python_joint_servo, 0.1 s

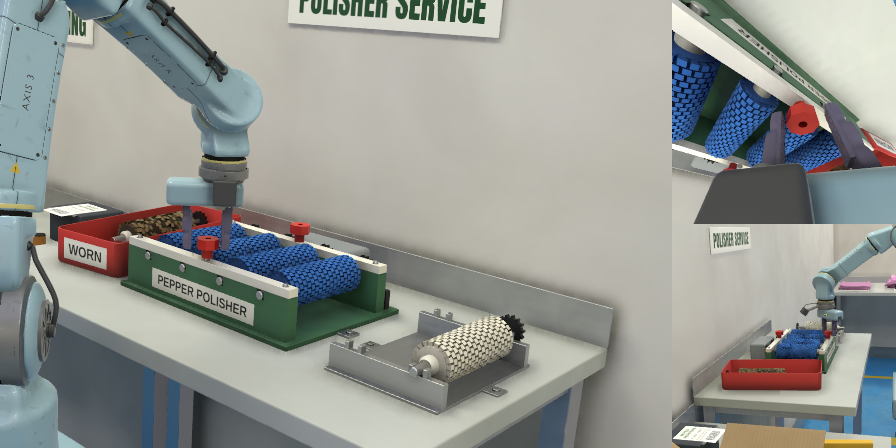R joints -50 14 -47 118 -3 61 107, 442 60 102, 1 1 -100, -78 63 0, 41. Torso joints 428. Camera -361 -811 404, 75 62 -22, 65 -76 7
arm.servo_j([-0.864, 0.238, -0.828, 2.068, -0.058, 1.071, 1.873])
arm.gripper.move(0.041)
torso.move(0.428)

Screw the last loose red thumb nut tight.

arm.servo_j([-0.779, 0.232, -0.710, 2.053, -0.086, 1.073, 1.459])
